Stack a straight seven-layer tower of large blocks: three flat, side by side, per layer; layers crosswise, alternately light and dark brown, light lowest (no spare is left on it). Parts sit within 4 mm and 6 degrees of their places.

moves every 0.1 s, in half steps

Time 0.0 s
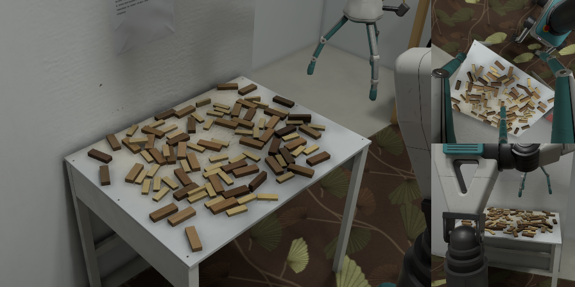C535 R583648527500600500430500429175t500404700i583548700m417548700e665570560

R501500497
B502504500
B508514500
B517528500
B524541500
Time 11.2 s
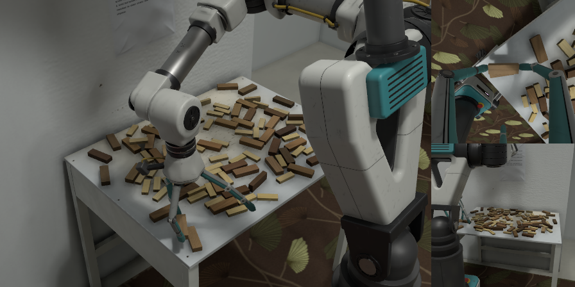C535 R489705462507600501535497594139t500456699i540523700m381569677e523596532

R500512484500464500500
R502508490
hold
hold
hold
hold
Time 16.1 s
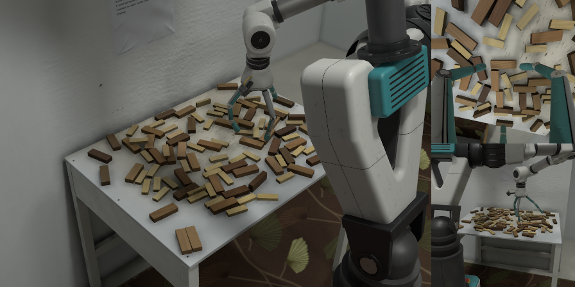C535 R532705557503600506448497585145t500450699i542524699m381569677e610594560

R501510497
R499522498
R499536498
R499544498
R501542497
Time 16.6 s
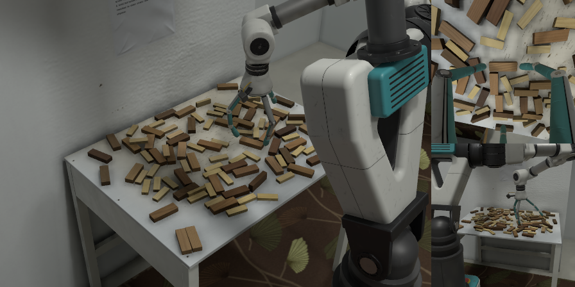C535 R532711557503600506448497585145t500450699i542524699m381569677e608596561

R501532497
R502520499
hold
hold
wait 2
Rt500505500i496498500
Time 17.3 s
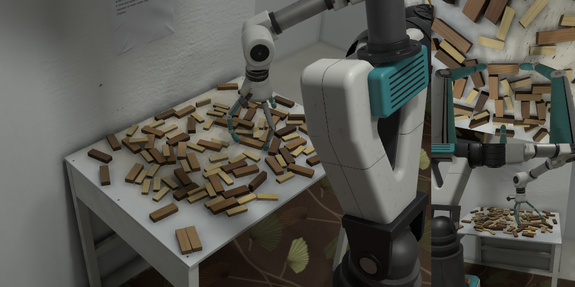C535 R532714557503600506448497585145t500450699i542524699m381569677e607598561

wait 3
Rt500502500i498498500
Rt500503500i497498500
Rt500504500i497497500
Ri496496500
hold
Ri496495500
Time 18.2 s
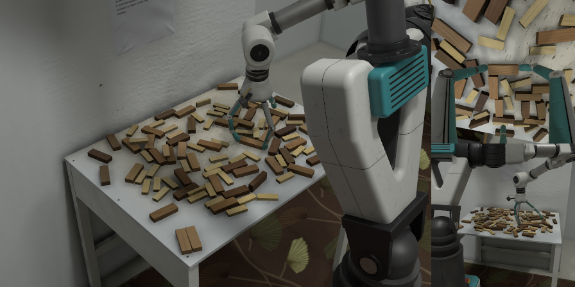C535 R532714557503600506448496585138t500456700i538523700m381569677e607598561

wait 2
R493468479500504500500
R485440456500510500500
R470432414500520500500e472472503
R461448376500530500500e439478505
R449472346499536498500e402486507
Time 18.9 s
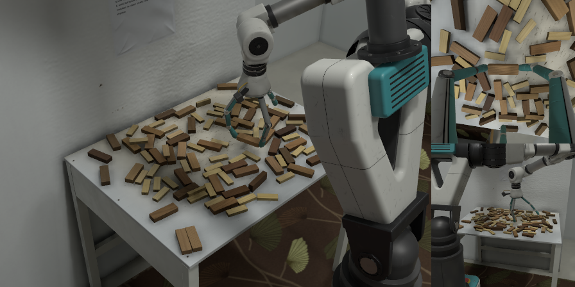C535 R528705547503600506455496589138t500456700i538523700m381569677e604594561

R444486328499540498500
R442496320500542500500
R441500318500544500500
R441502318500546500500e336520477
R441502318500546500500
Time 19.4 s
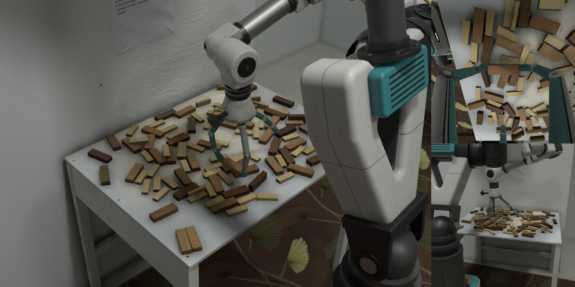C535 R517704513505600505482496598138t500456700i538523700m381569677e576595560

R440504317500544500500
R440508317500544500500
R440512321498544501500e338544423
R443516331498542501500e355544417
R453514362498534501500
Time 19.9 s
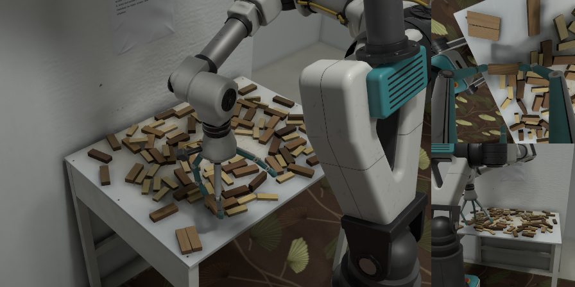C535 R506705477507600503512496599138t500456700i538523700m381569677e541602547

R466512398498524501500
R481508440499514503500
hold
hold
R500502496
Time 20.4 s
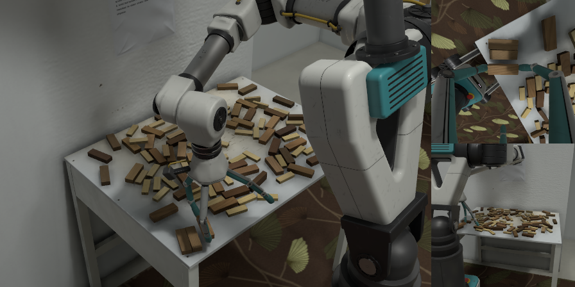C535 R501707464506600502522496597138t500456700i538523700m381569677e531606539

hold
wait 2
R500516500500502500500
R500532500
R500540500
R497538499
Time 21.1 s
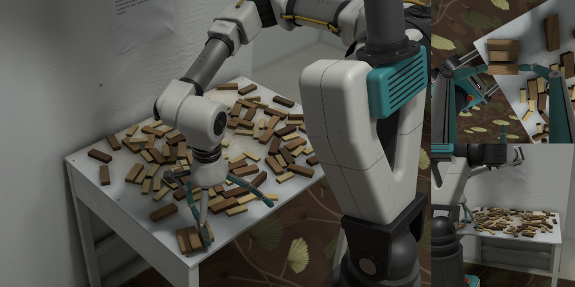C535 R501710464506600502523497597138t500456700i538523700m381569677e531608539

R496528497
R496520497
hold
R499506498
R499504498
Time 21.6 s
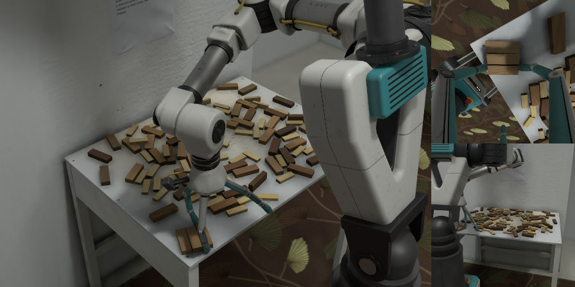C535 R501714464506600502523497597138t500456700i538523700m381569677e531611538

hold
hold
hold
Rt500492500i504502500
Rt500488500i505503500
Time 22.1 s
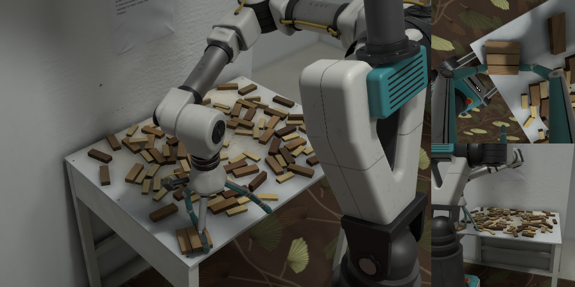C535 R500714464506600502523497597140t500454700i539523700m381569677e531611538

Rt500486499i507504500
Rt500499500i502501500
Rt500506500i499499500
Rt500508501
Rt500504500
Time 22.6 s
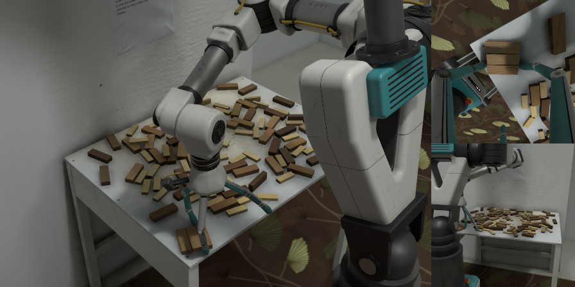C535 R500714464506600502523497597146t500449700i543525700m381569677e531611538

hold
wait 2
R500470500502502499500
R498442505502508499500
R493432522500524500500
R488448541500544500500
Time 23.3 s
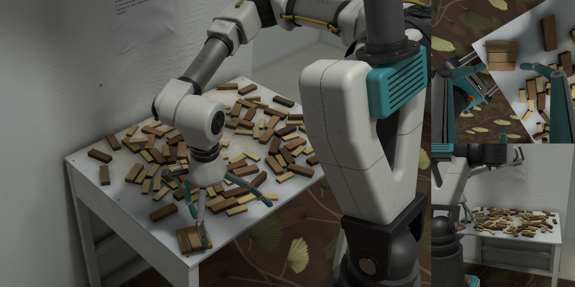C535 R500707465506600502527496596145t500451700i543525700m381569677e532607540

R481470567499568498500e558482544
R474488587499588498500e567492548
R467496599500602500500
R464502606500606500500
R462504607500606500500
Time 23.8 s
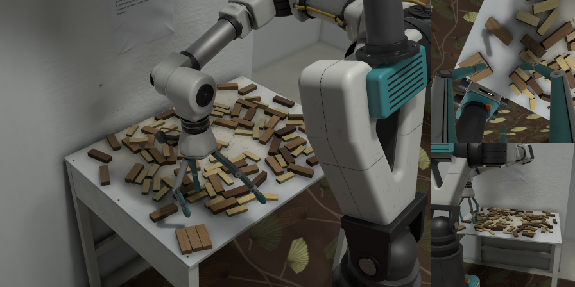C535 R495704481507600497575497567145t500451700i543525700m381569677e544605548

R464508601500600500500
R468510583502582499500
R476512561502560499500
R484510534503536501500
R492506515
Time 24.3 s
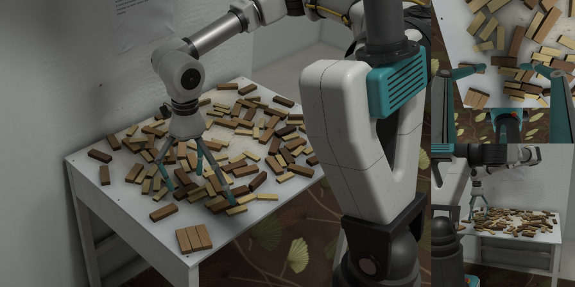C535 R489705497505600494598496519145t500451700i543525700m381569677e552607553

hold
hold
hold
R501512497
R499522498500498500500
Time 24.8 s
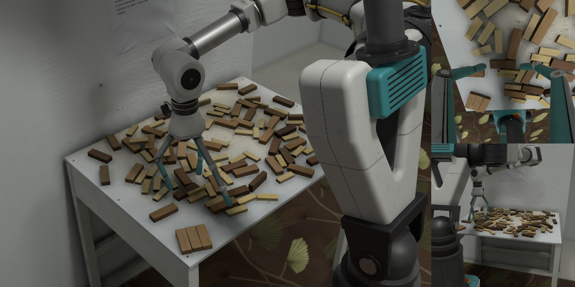C535 R488706498504600495599496517145t500451700i543525700m381569677e553607553

R499536498
R499544498
R501542497
R501532497e498514496
R499520498e499506498
